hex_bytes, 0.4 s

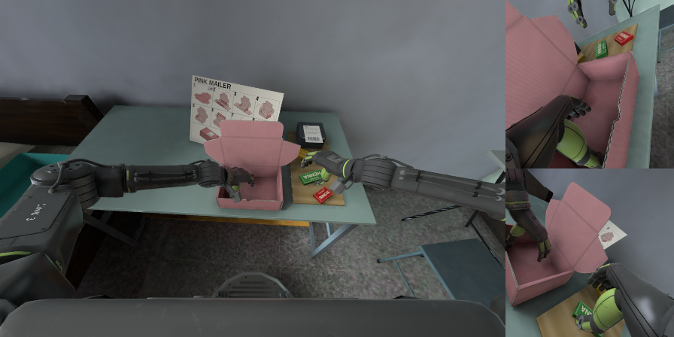R 204 514 368, -18 97 18, -46 -25 85, 60, tips 14 10 125, 21 84 125, 4 84 125, -13 85 122, -28 86 109. L -42 622 363, 0 100 0, -72 -1 -69, 85, tips 15 4 125, 21 -96 126, 4 -96 125, -12 -97 121, -27 -96 107. Base. Head 0 53. Camera 1431, 0 80 61, 100 0 0

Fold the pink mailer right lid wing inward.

71B8F180E6629A3A975F48008008008008008008008008008008008008008008007FE8048808008008001E38008008008008008008008008008008008007F77F47F6800800800800800
